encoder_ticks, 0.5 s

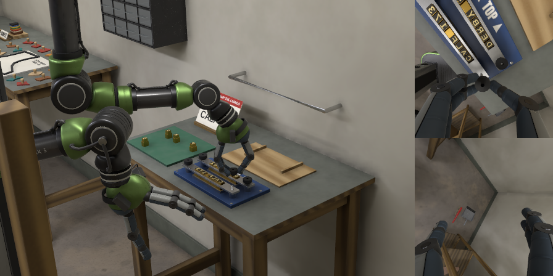R joints 2 -31 134 0 -102 0, 361 -231 229, 67 -2 -74, 74 -2 67, 126, tips 0 -75 146, 12 74 147, -12 74 147. L joints 16 -10 98 11 -49 162, 453 310 90, 0 0 -100, 100 4 0, 17, tips 0 17 145, 12 -17 146, -12 -17 146. Torso joints 825. Base. Camera 548 -1250 888, -10 91 -41, 100 9 -4
2072,1700,3578,2048,892,2044,126,0,-75,146,12,74,147,-12,74,147,2227,1936,3160,2174,1489,3894,17,0,17,145,12,-17,146,-12,-17,146,825,0,0,2048

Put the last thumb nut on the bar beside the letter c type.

2072,1700,3578,2048,892,2044,126,0,-75,146,12,74,147,-12,74,147,2217,1928,3167,2162,1492,3918,3,0,10,143,12,-11,144,-12,-12,144,825,0,0,2048
